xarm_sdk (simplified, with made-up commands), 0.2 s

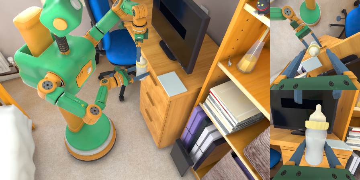R 367 206 825, 62 78 0, 78 -62 0, 56. L 339 193 951, 0 0 -100, -36 93 0, 80. Camera 630 -509 1650, -24 55 -80, 91 41 0
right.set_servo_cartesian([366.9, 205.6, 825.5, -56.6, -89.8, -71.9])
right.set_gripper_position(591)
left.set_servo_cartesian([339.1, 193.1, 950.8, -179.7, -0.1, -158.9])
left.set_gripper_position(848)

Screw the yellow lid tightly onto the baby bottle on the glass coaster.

right.set_servo_cartesian([385.8, 203.0, 835.1, 67.6, -89.6, -197.1])
right.set_gripper_position(496)
left.set_servo_cartesian([302.0, 200.8, 972.6, -179.7, -0.1, -158.9])
